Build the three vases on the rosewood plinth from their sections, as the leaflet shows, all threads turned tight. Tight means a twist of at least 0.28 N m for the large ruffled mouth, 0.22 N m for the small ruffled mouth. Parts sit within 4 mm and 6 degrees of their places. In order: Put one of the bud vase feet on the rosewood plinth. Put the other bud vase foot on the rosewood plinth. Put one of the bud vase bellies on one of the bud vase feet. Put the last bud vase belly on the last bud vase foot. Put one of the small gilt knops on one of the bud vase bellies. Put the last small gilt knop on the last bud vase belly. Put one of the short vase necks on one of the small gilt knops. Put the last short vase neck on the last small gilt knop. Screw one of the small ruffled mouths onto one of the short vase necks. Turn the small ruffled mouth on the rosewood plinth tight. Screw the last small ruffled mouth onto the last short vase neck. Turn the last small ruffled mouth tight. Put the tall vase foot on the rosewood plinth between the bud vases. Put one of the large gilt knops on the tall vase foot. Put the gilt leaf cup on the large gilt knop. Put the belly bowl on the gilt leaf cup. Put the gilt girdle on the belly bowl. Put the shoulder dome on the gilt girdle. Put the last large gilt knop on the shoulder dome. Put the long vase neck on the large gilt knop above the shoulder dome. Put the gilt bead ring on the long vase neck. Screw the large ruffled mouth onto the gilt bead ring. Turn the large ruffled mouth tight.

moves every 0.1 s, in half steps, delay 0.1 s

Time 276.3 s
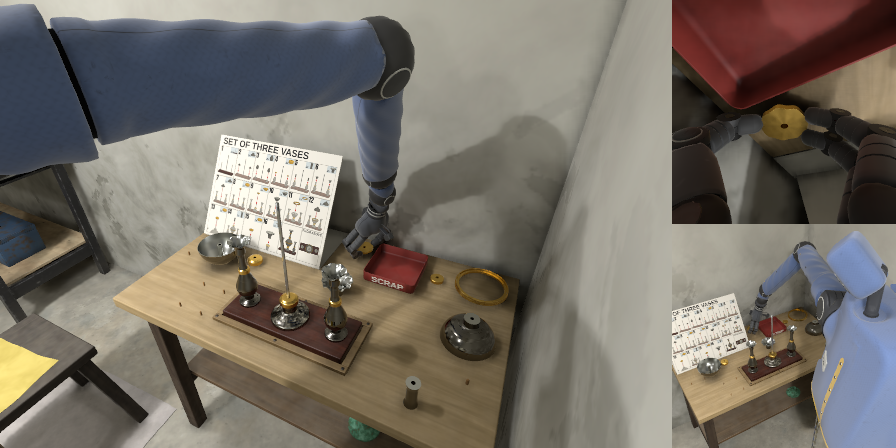C533 R521689504485595528416502446047t500463661i515533660m485533661e513524404

R500484498
R500478498
R499466496500502500500
R497454495
R488438482500504500500
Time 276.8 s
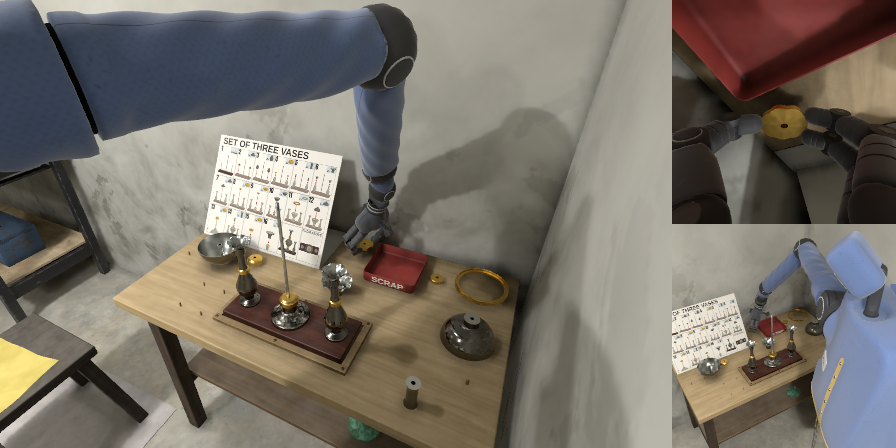C533 R521684504485595528415503447047t500463661i515533660m485533661e514520404

R477428466500508500500
R465420450500512502500
R457420439498516502500
R454420436498520502500
R454422436498522502500
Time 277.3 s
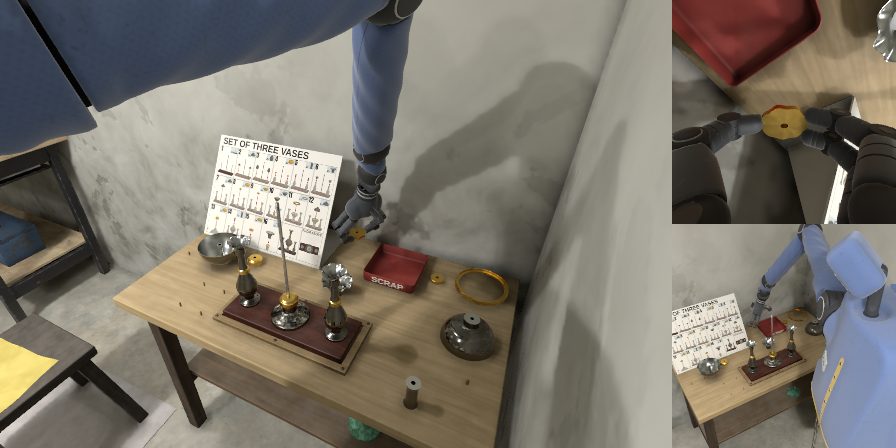C533 R513665493489595529410503456047t500463661i515533660m485533661e515497399

R454422434498522502500
R452422434499520504500
R454422434499520504500
R454422436498522502500
R452420436498522502500
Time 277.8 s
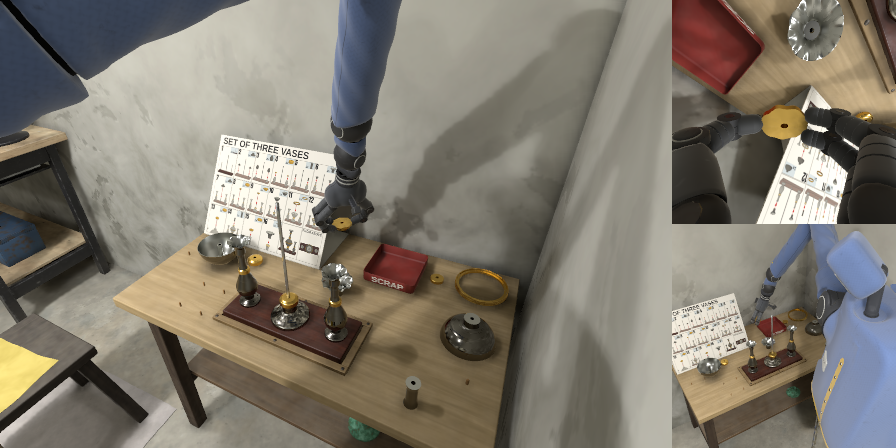C533 R501645477493595531403501475047t500463661i515533660m485533661e514472390

R452422436498522502500
R453424438498522502500
R454422436498522502500
R454422436498520502500
R452422436500520502500
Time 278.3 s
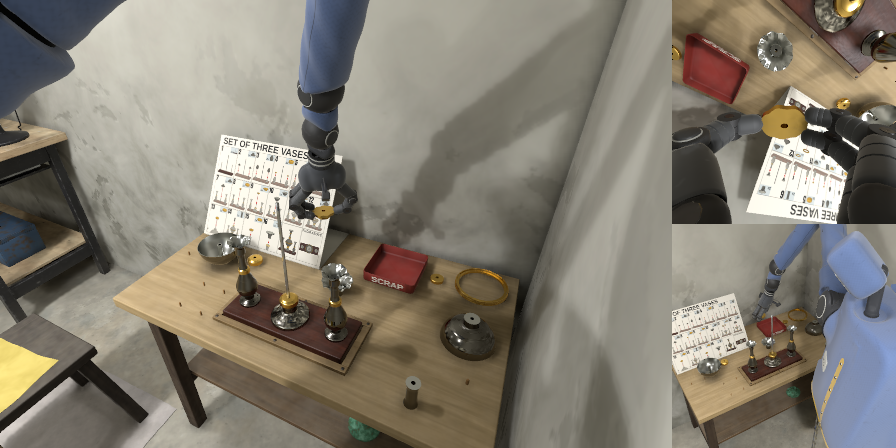C533 R490627462498595532400500494047t500463661i515533660m485533661e511452377

R452424436500522502500t500508498i500494499m500491496
R452424436498522502500
R454422436498520502500
R455424438498518502500
R459430441498514502500
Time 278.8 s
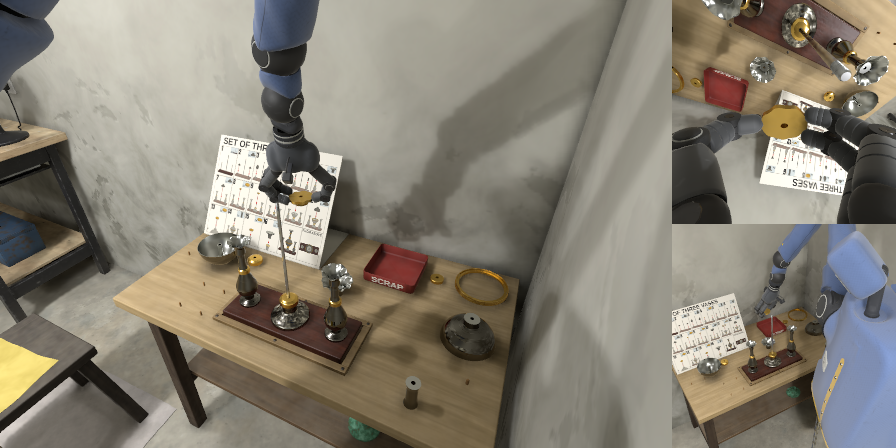C533 R476605444504594533401499515047t500463661i515533660m485533661e505434363

R463438450498508502500
R471450459500504500500
R477460470500502500500e501486463
R483474479e519508465
R491484487e523518475
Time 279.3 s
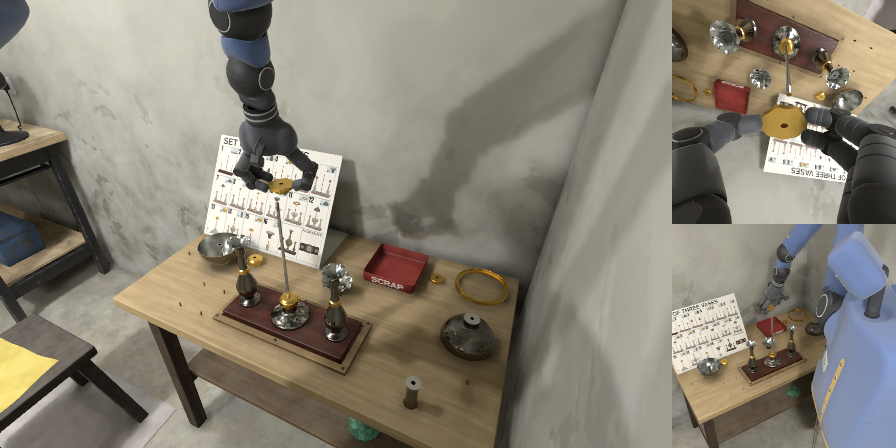C533 R468592432506594532402499521047t500463661i515533660m485533661e500422350

R496492493e516514489
R497494496e510508498
Re514514499
R496496499e522520496
Re518518496
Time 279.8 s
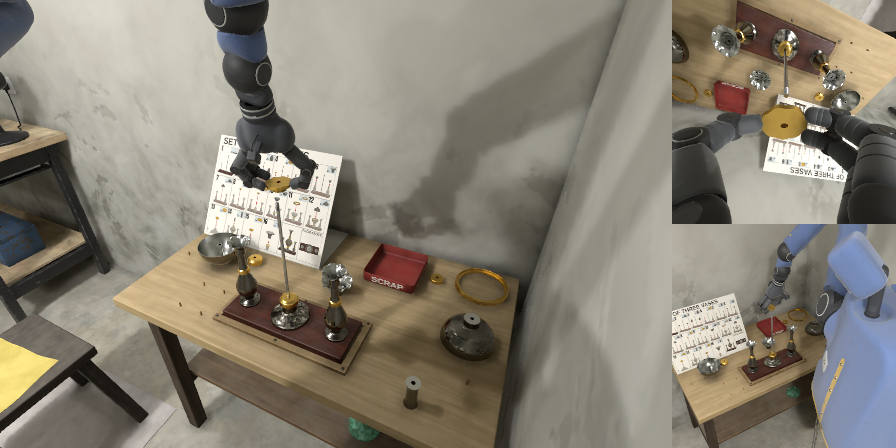C533 R468590431505595532402498521047t500463661i515533660m485533661e503425346

hold
hold
hold
hold
hold
R497498496
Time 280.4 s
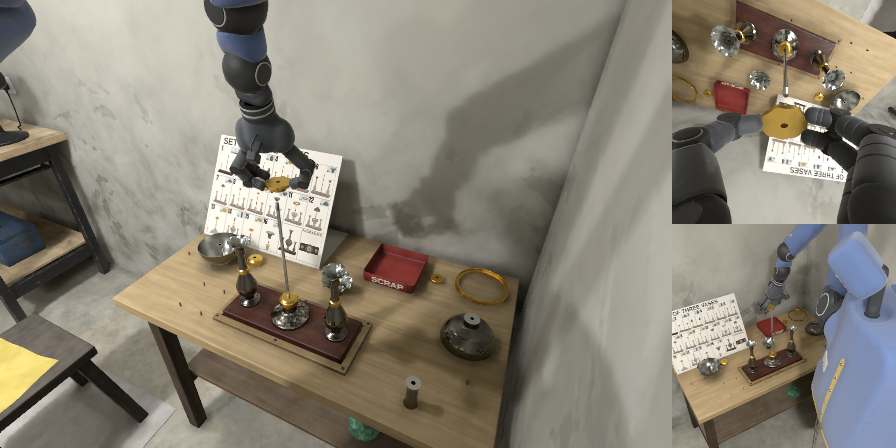C533 R468590431505595532402498521047t500463661i515533660m485533661e505426345

hold
hold
hold
R495504487502502502500
R493508475505502505500
R495512475505500505500
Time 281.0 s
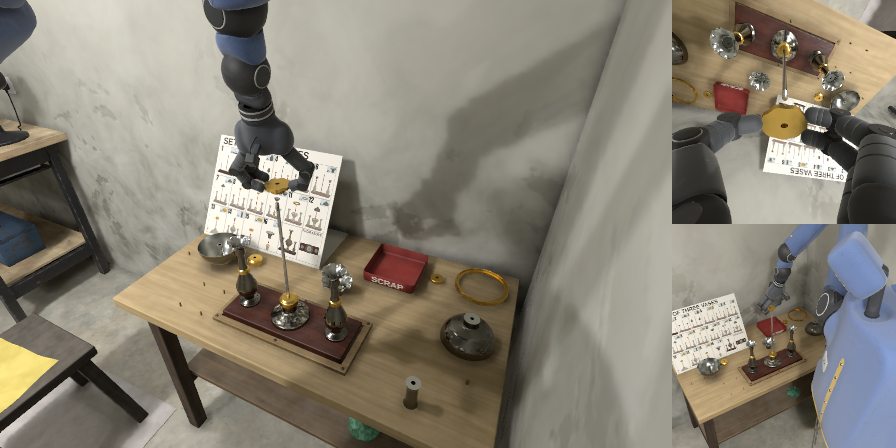C533 R467592430505594533402497522047t500463661i515533660m485533661e505427344

R496514480
R498514490502500502500
R497510496
R498508498
R498508498
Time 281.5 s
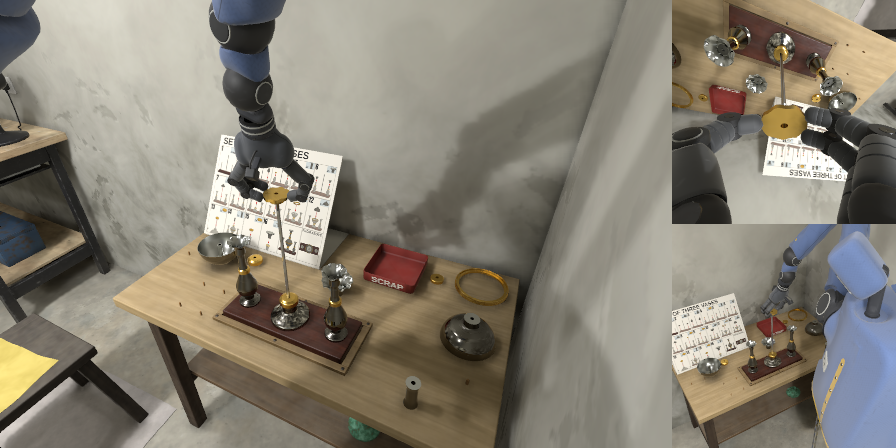C533 R467595427502594535402494521047t500463661i515533660m485533661e509430342

R498506498
R498504498
R498502498
hold
Ri500495499m500490495
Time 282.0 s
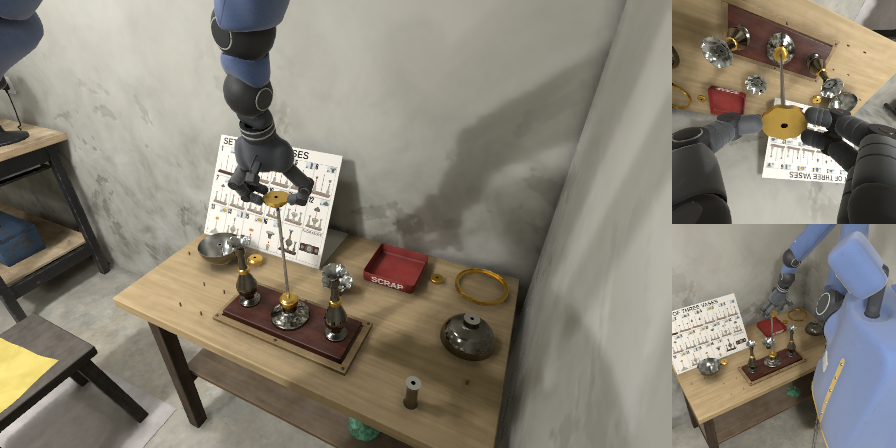C533 R466597427502594535402494521047t500463661i515533660m485533661e510432344

hold
hold
R499518496
R499538496
R500564498
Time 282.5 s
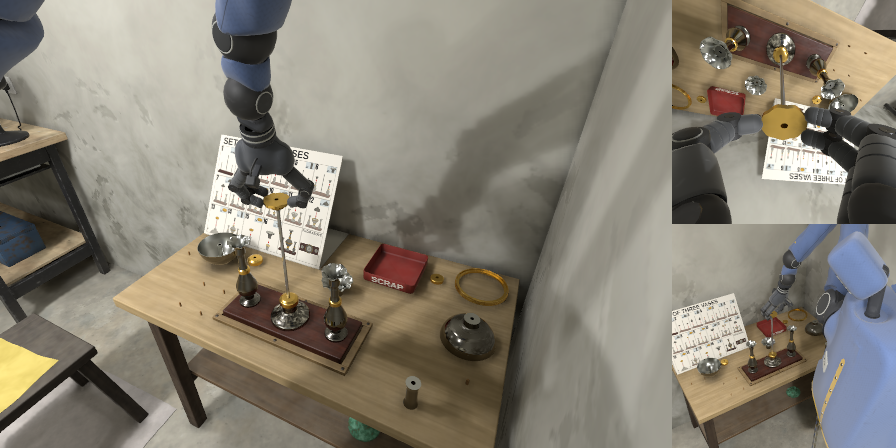C533 R466600427502594535402494521047t500463661i515533661m485533661e511433345

R498582498
R498596498
R497606496
R497610496
R499608496
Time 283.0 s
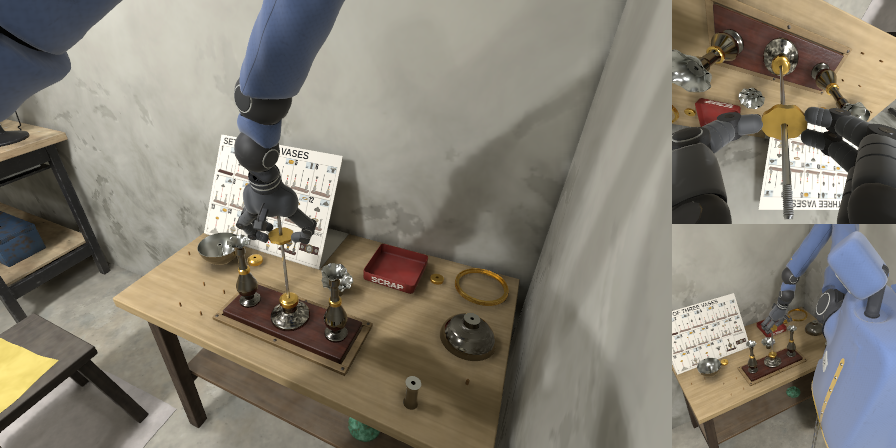C533 R466625427502594535402494521047t500463661i515533661m485533661e518451361

R499608496
R499608496
R500600498
R500588498
R497572496
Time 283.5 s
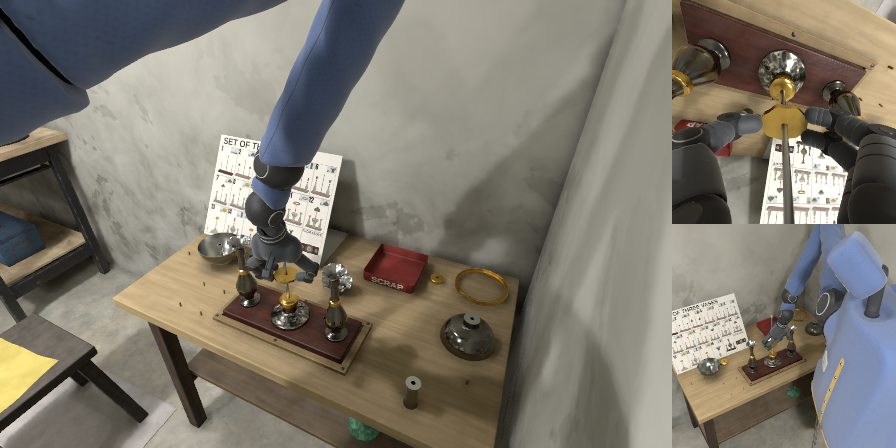C533 R466653427502594535402494521047t500463661i515533661m485533661e522475378

R497556496
R498536498
R499520496
R501508496
hold
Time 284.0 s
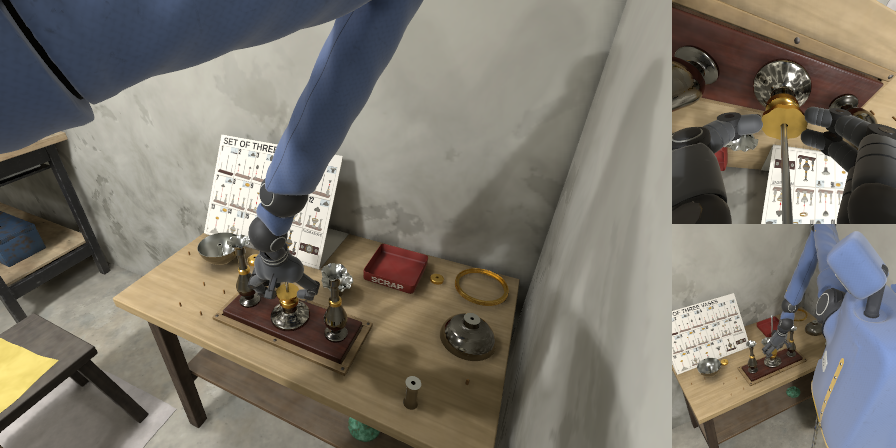C533 R466665427502594535402494521047t500463661i515533661m485533661e522488386

R500498498
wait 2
Rt500507498i500496499m500492496
Rt500502500i500498500m500497499
Rt500499501i500501500m500501500
Rt500498503i500502500m500502500
Rt500497505i500503503m500504502
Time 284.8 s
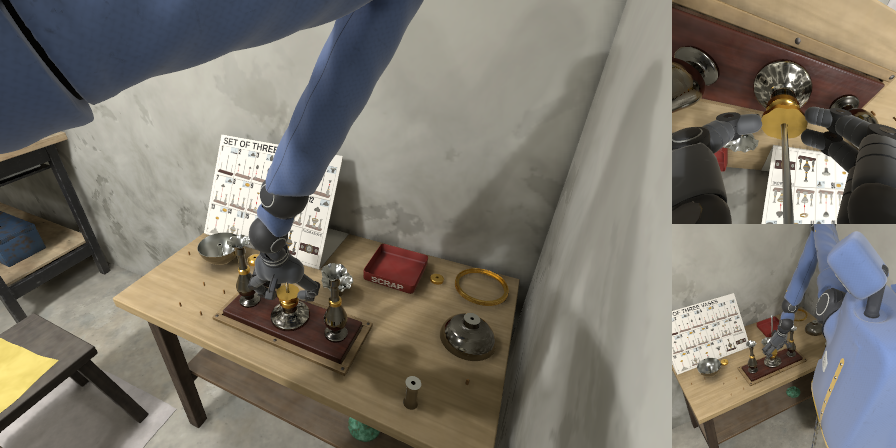C533 R466666427502594535402494521049t500462662i515534661m485533661e521488386

Rt500495507i500504505m500505504
Rt500498505i500505508m500506508
Rt500498502i500504506
Rt500501499
Rt500499499
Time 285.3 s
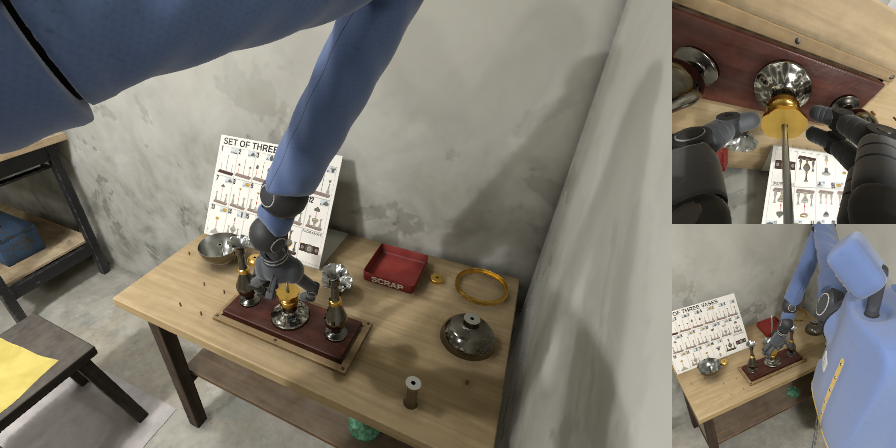C533 R466666427502594535402494521060t500457669i515541669m485541669e521488386

Rt500502498
Rt500500499
hold
hold
R497478496t500493509i500507509m500507509
R493456493t500485509i500511508m500511508
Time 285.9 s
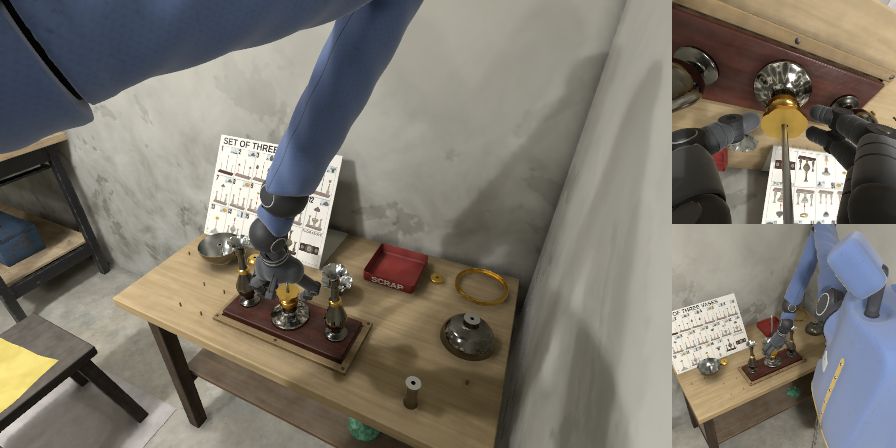C533 R466666427502594535402494521060t500458668i515541669m485540669e521488386

R472446481t500480507i500520506m500518506
R446450468498502500500t500477502i500524502m500526502
R421466463498506500500t500473500i500527501m500530501e498522511
R403486467498508498500t500482500m500520500e497558533
R390500484498508498500t500489500i500514499m500513499e489592555
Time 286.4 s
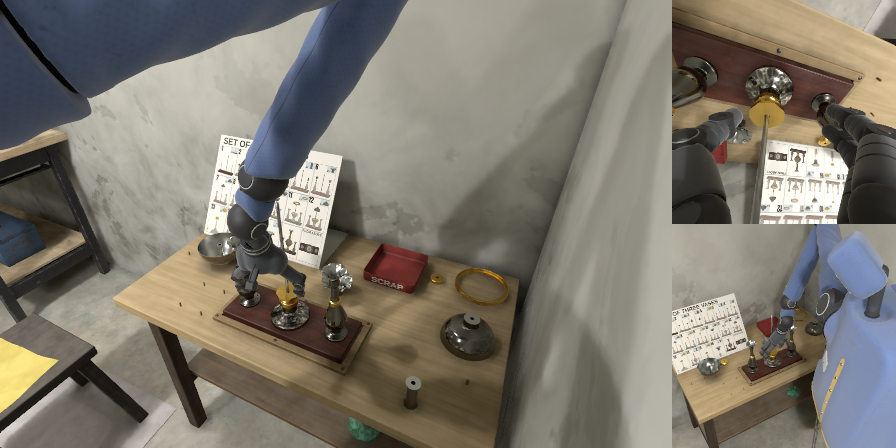C533 R456655422503594535403494523119t500428677i515570679m485571678e522484384

R389504506498510498500t500493500m500506500e481614567
R389504525498510498500t500494500
R395504536497510496500t500497500
R398502541497510496500t500501500
R399502547497510496500t500501500
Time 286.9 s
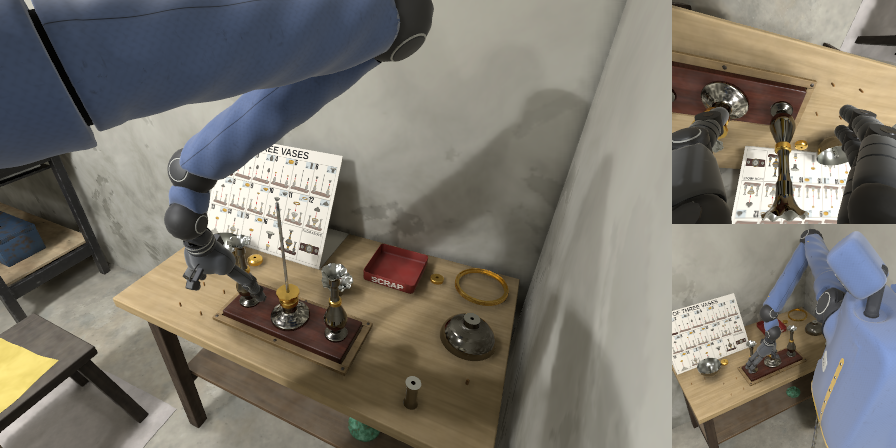C533 R428655424506594532405495531147t500414677i515583678m485584678e516513400

R401500555497510496500
R405502562500512498500
R415502575500512498500
R427502584497510496500
R448502594497510496500e443542540
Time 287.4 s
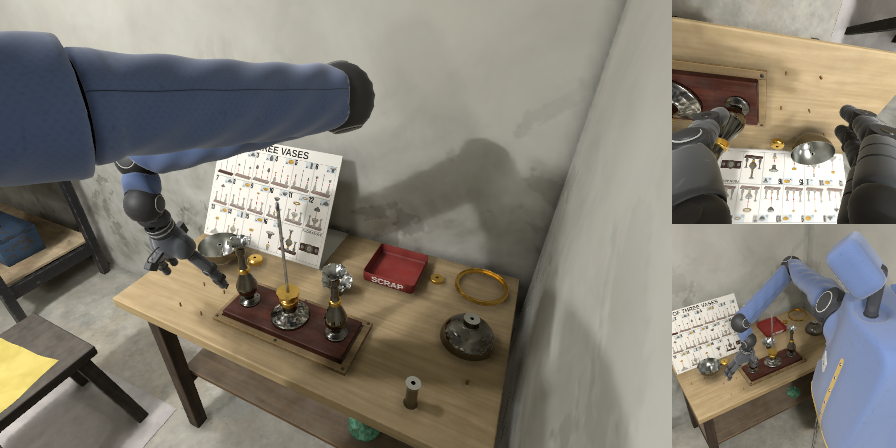C533 R404656440509595529408497540146t500415677i515584678m485584678e498544417

R466500603500510498500e457518531
R486498609500510500500e473504520
R504498609500510500500
R516498609500510500500
R522498608500508500500
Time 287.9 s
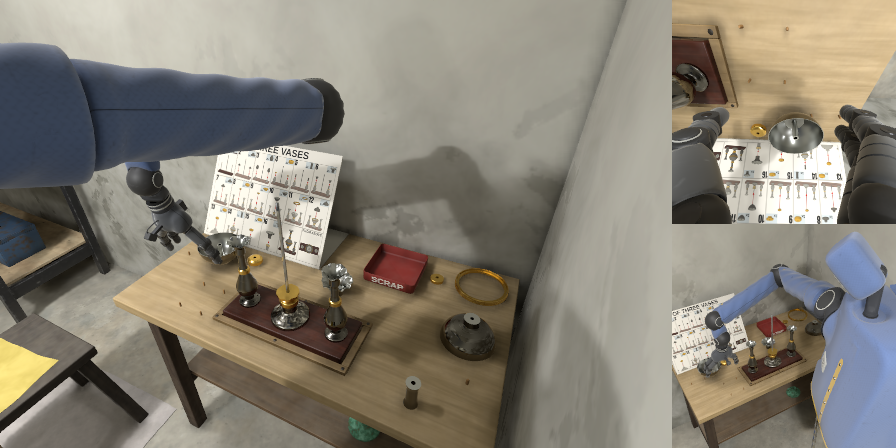C533 R397657468513596525413499548146t500415677i515584678m485584678e487550425

R522504600500506500500e488492511
R522512587500506500500e486488513
R515522564
R510534539
R505530515
